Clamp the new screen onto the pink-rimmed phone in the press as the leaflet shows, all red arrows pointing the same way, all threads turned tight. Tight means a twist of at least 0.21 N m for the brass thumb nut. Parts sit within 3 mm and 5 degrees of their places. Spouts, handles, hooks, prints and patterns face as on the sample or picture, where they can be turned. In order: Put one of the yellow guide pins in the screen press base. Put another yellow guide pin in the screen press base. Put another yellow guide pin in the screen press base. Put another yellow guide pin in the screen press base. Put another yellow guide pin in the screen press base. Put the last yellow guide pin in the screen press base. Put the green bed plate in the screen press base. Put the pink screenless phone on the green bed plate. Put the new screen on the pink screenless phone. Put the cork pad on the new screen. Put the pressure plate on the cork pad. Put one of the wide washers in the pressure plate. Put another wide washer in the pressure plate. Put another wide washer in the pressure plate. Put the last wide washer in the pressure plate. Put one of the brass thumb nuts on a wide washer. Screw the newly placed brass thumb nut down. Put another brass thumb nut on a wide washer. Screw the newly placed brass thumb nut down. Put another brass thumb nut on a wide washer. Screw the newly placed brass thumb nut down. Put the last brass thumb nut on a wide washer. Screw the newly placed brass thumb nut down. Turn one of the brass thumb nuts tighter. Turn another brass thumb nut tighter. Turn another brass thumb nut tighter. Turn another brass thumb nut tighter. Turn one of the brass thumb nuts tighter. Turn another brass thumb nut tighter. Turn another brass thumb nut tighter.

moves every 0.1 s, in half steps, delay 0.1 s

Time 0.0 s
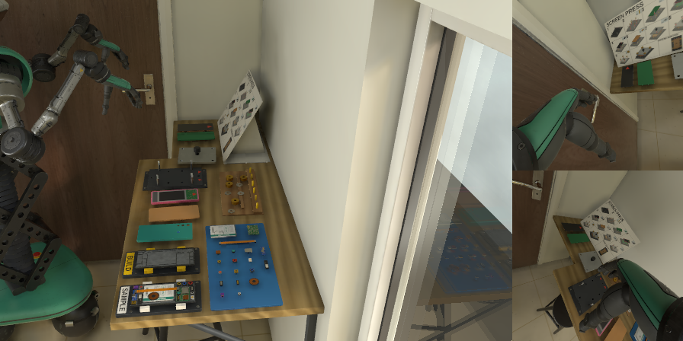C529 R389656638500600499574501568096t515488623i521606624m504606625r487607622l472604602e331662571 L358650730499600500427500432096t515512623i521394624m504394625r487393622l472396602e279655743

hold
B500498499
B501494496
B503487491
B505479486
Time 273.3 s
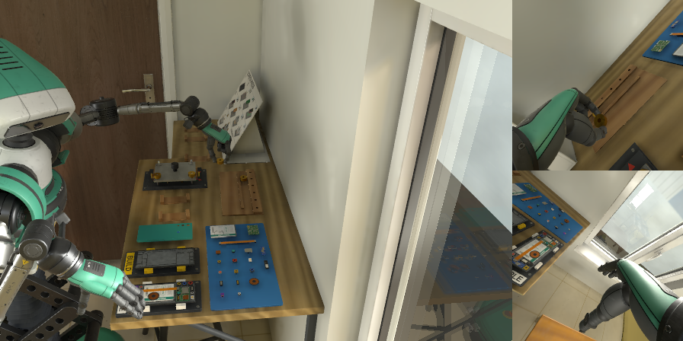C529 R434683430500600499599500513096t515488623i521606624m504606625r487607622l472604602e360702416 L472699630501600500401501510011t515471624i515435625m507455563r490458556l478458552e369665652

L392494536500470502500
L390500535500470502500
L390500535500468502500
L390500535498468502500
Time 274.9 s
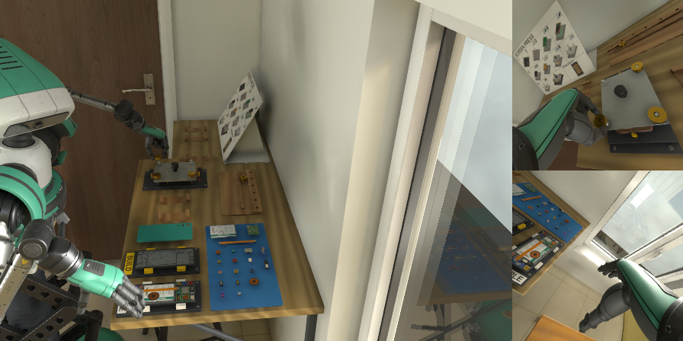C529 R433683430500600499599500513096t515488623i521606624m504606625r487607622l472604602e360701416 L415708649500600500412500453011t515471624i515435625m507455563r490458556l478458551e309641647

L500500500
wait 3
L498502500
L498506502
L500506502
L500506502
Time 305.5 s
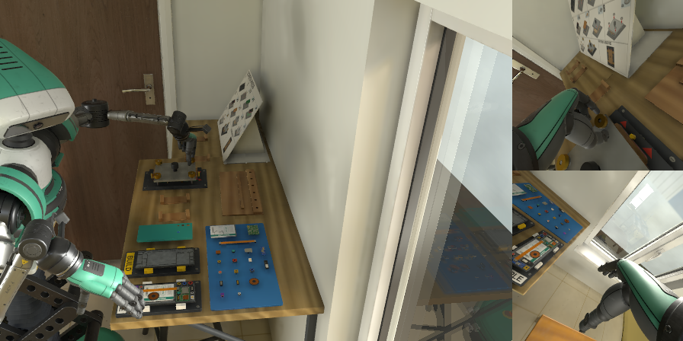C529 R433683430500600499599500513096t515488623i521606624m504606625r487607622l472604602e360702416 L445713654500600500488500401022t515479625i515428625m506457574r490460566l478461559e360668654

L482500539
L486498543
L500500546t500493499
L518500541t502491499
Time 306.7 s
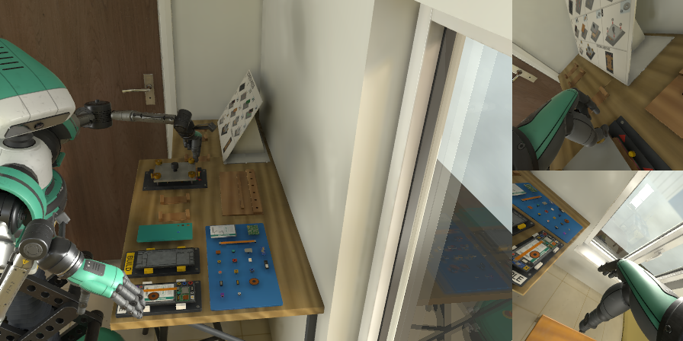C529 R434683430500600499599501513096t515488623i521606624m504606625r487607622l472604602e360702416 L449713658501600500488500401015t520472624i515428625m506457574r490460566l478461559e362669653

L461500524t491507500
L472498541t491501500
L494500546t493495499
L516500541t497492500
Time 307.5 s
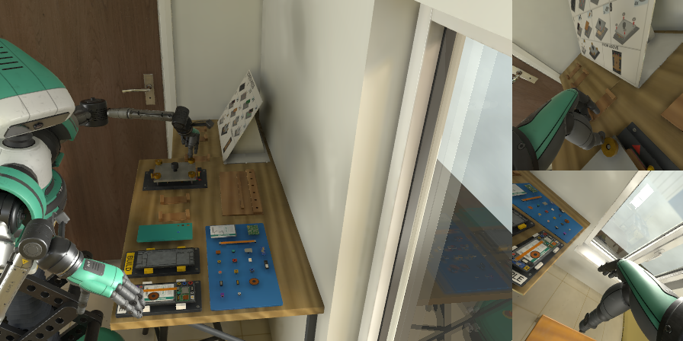C529 R433683430500600499599500513096t515488623i521606624m504606625r487607622l472604602e360702416 L448713665500600500488500401019t508477624i515428625m506457574r490460566l478461559e359668654

L502502454t507505501
L484504457t505511502
L465504475t500514502
L456502496t496514502
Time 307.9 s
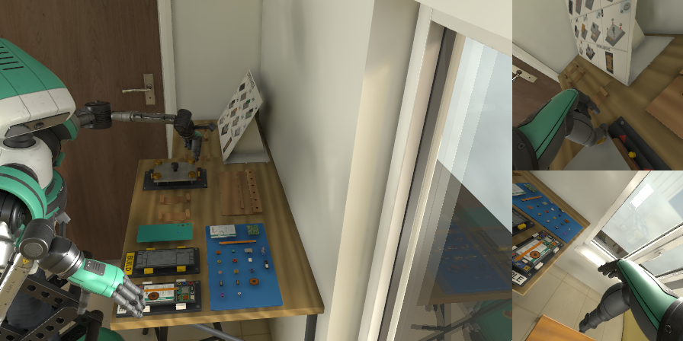C529 R434683430500600499599501513096t515488623i521606624m504606625r487607622l472604602e360702416 L449713658501600500488500401012t521470623i515428625m506457574r490460566l478461559e362669653

L459500522t493509501
L472500541t492503500
L496500548t492496500
L516500543t495491500
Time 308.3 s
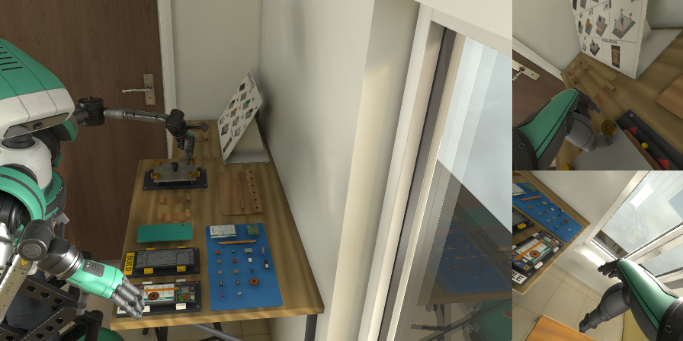C529 R433683430500600499599500513096t515488623i521606624m504606625r487607622l472604602e360702416 L442713660500600500488500401033t517491625i515428625m506457574r490460566l478461559e355666655

L533500523t500489500
L540500500t504489499e536508492
L535500475t505494499e536510490
L524500459t506498500
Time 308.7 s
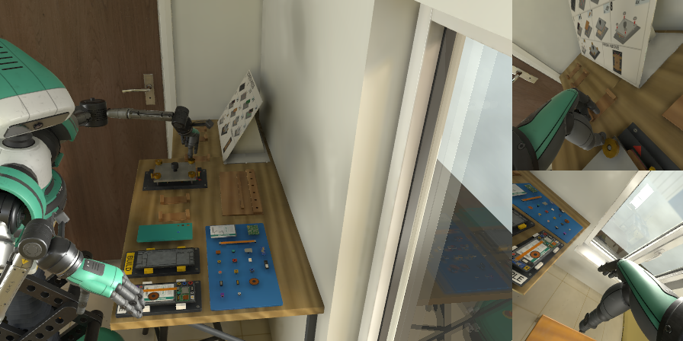C529 R433683430500600499599500513096t515488623i521606624m504606625r487607622l472604602e360702416 L447714666500600500488500401021t509478624i515428625m506457574r490460566l478461559e359668654

L512500458t504501501
L503498466t503506501
L499496482t501508501
Lt500504500
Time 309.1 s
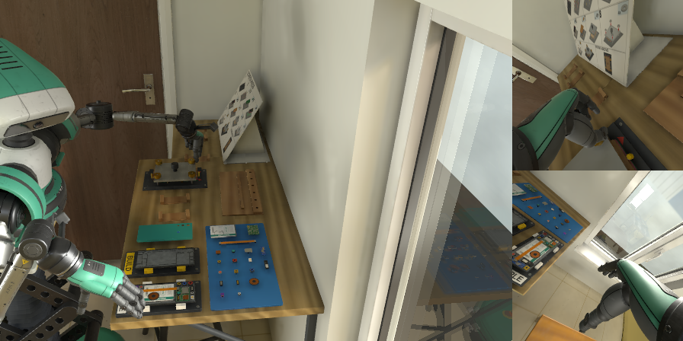C529 R434683430500600499599500513096t515488623i521606624m504606625r487607622l472604602e360702416 L451713658500600500488500401018t516475624i515428625m506457574r490460566l478461559e364669653

Lt499502500
L500500500
L500498500
L500484498
L500470498
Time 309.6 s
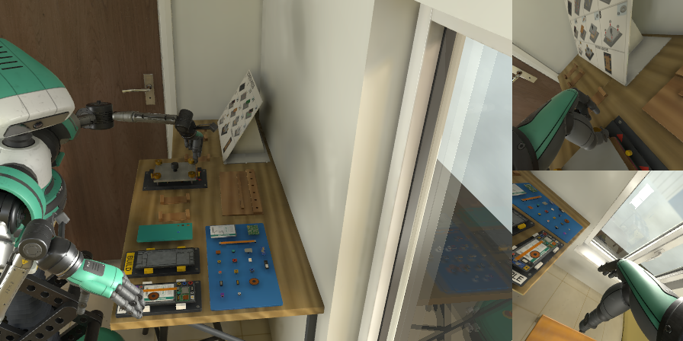C529 R433683430500600499599500513096t515488623i521606624m504606625r487607622l472604602e360701416 L451713658500600500488500401021t516479624i515428625m506457574r490460566l478461559e364669652

L500458500
L500452500
L500456500
L500466500
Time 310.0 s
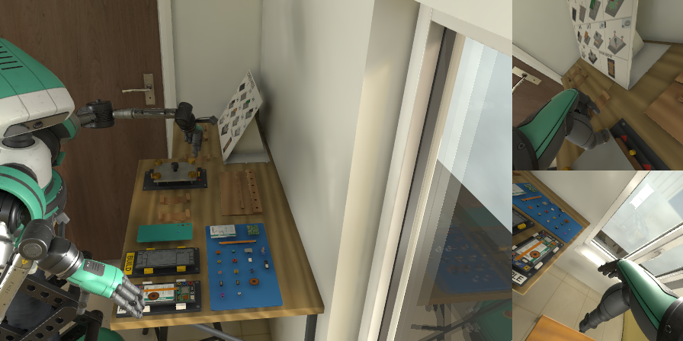C529 R433683430500600499599500513096t515488623i521606624m504606625r487607622l472604602e360701416 L451705658500600500488500401021t516479624i515428625m506457574r490460566l478461559e365668653

L498482500
hold
hold
hold
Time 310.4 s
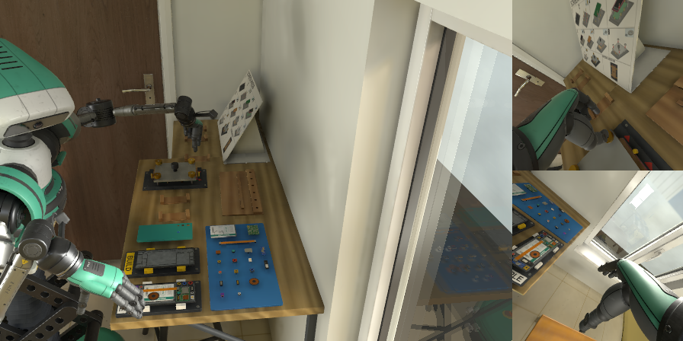C529 R433683430500600499599500513096t515488623i521606624m504606625r487607622l472604602e360701416 L451700657500600500488500401021t516479624i515428625m506457574r490460566l478461559e365667652

Lt499501501i500498501m500500501
Lt499508502i501490502m499499510
Lt499520502i503479502m498485535
Lt500527500i506474499m497456548
Lt501525497i506480497m499442538
Li506487497m502457517
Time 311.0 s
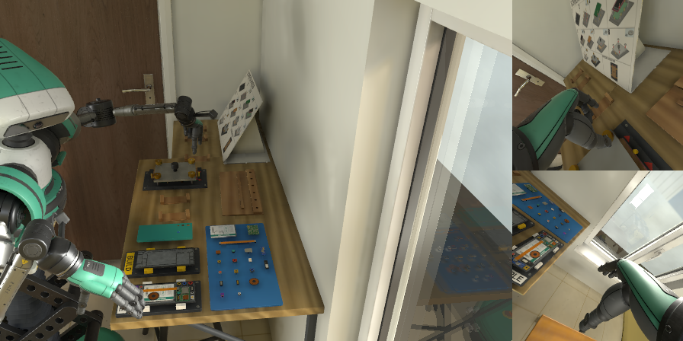C529 R433683430500600499599500513096t515488623i521606624m504606625r487607622l472604602e360701416 L451700657500600500488500401056t514497626i518407628m505444609r490460566l478461559e365667652

Lm503476501
Lm502490499
hold
Lm500497500
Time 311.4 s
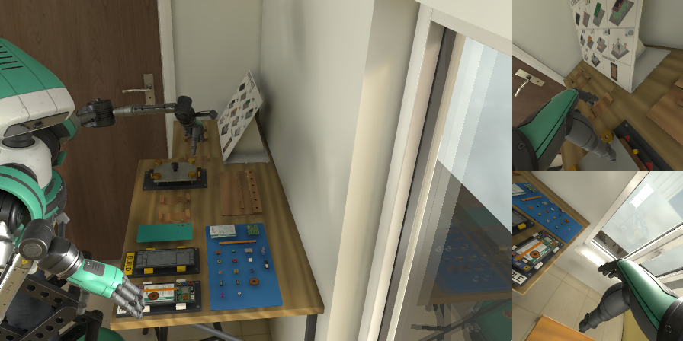C529 R433683430500600499599500513096t515488623i521606624m504606625r487607622l472604602e360701416 L451700657500600500488500401096t515512623i524396625m506397625r490460566l478461559e365667652

hold
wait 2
L496500498t500495501i500502500m500502500
L492502496t500489501i500507500m500508500
L490502494t499486501i500511500m500513500
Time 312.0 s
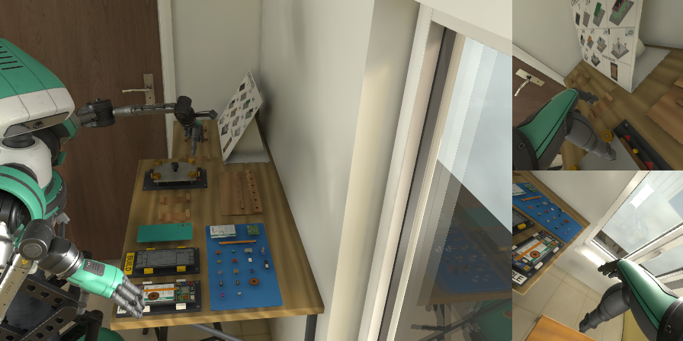C529 R434683430500600499599500513096t515488623i521606624m504606625r487607622l472604602e360701416 L450701657500600500488500401096t516509624i523398626m506395625r490460566l478461559e365667653

L490504494t499487500m500513500
L492504494t500488500i500510499m500512500
L492504494t500488500i500512500m500512500
L490502494t500486500i500513500m500512500
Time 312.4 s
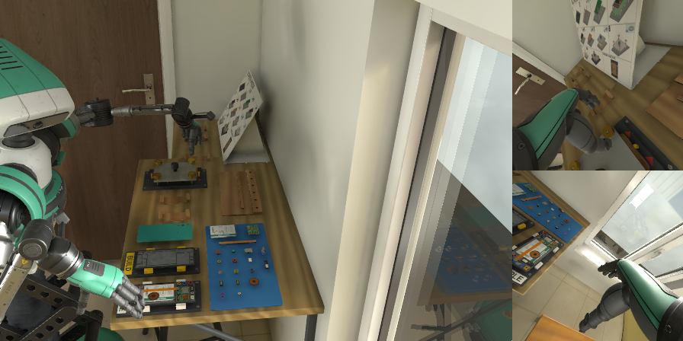C529 R433683430500600499599500513096t515488623i521606624m504606625r487607622l472604602e360701416 L449701656500600500488500401067t515493624i523411625m506411625r490460566l478461559e363667653

L490504494t500488500i500513500m500512500
L492506494t500501500i500503500m500504500
L492508496t500497500i500502500m500502500r500500499
L494508496t500501500i500502500m500502500r500500501
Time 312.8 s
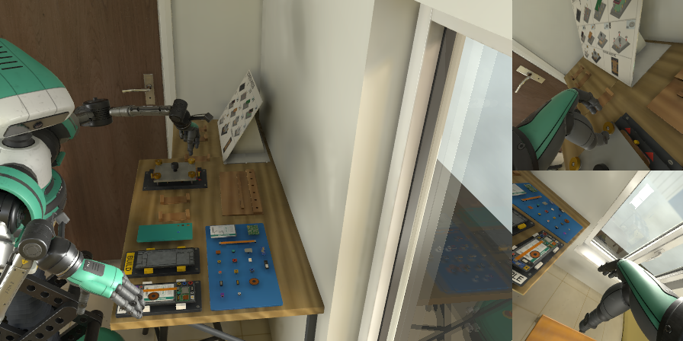C529 R433683430500600499599500513096t515488623i521606624m504606625r487607622l472604602e360701416 L447703655500600500488500401045t515483625i523423625m506423625r490460566l478461559e362667653

L494508496t500496500i500504500m500505500
L496508498t500497500i500504500r500500501
L496510498t500496499i500501500m500501500
L496510498t500499500i500501500m500501500
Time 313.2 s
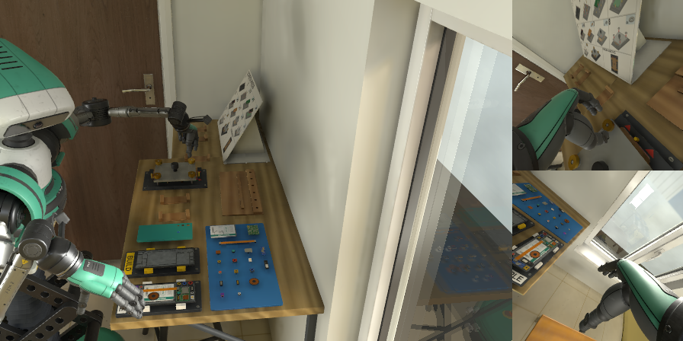C529 R433683430500600499599500513096t515488623i521606624m504606625r487607622l472604602e360701416 L446704654500600500488500401038t515480625i523427625m506427625r490460566l478461559e361667654

L498510498t500497500i500501500m500501500r500500499
L498510500t500494499i500503499m500504499r500500498l501500499
L500512500t500499500i500501500m500501500r500500499l501500500
L500512500t500502500r500500501
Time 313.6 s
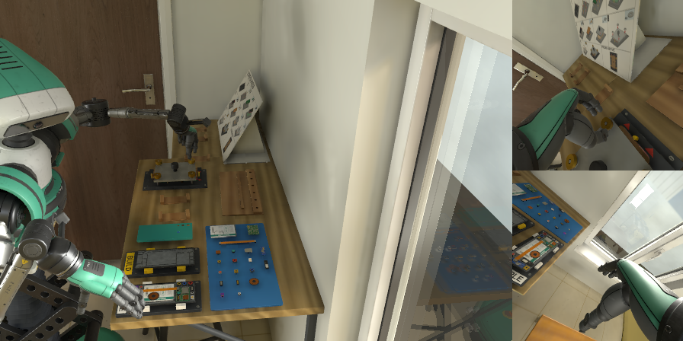C529 R433683430500600499599500513096t515488623i521606624m504606625r487607622l472604602e360701416 L445707654500600500488500401032t515475624i523428625m506429625r490460565l479461559e360667654

L500510498r500500501
L500510500
L500510500
L500512500
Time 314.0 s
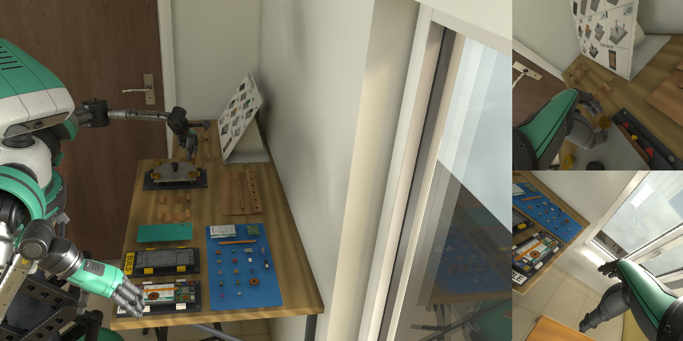C529 R433683430500600499599500513096t515488623i521606624m504606625r487607622l472604602e360701416 L445709654500600500488500401035t515479624i523428625m506428625r490460566l479461559e360668654

L498512500
L498512500
L500510500
L500510500
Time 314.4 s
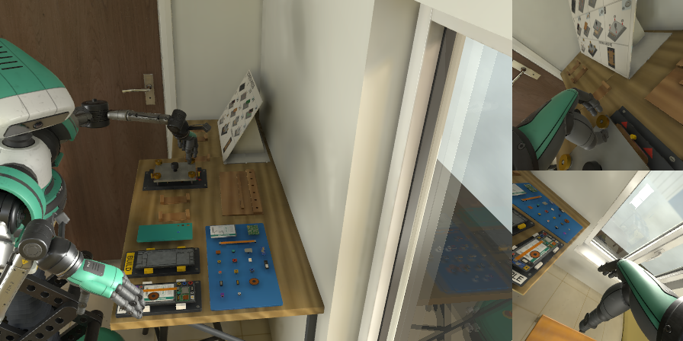C529 R433683430500600499599500513096t515488623i521606624m504606625r487607622l472604602e360701416 L445712654500600500488500401036t515479624i523428625m506428625r490460566l479461559e360668654

L500508500
L500504500
hold
L500500500
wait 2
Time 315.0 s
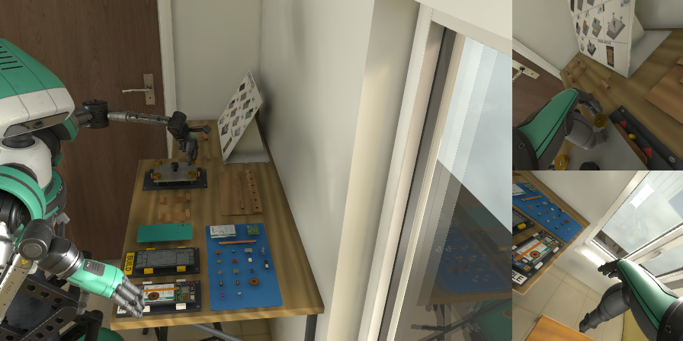C529 R433683430500600499599500513096t515488623i521606624m504606625r487607622l472604602e360701416 L445713654500600500488500401036t515479624i523428625m506428625r490460566l479461559e360669654

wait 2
L500502500t500495500i500504500m500504500
L502504500
Li500504500m500505500
Lt500496500i500504500m500505500
Lt500496500i500504500m500504500
